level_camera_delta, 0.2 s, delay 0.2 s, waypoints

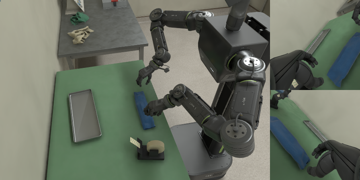R 37 835 897, -15 99 -7, -89 -17 -42, 31, tips 12 17 104, 20 61 105, 5 61 105, -8 34 55, -18 33 50. L 75 791 636, -14 99 1, 99 14 -8, 37, tips 13 -15 104, 20 -65 106, 5 -64 105, -8 -34 55, -18 -33 50. Base. Camera 912, -1 70 71, 100 2 0

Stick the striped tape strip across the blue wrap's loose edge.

R500500500501500498499t500500500i500500500m500500500r500500499l500500500 L452447438500499494502t500501500i500500500m500499500r500500500l501500499 B500500500
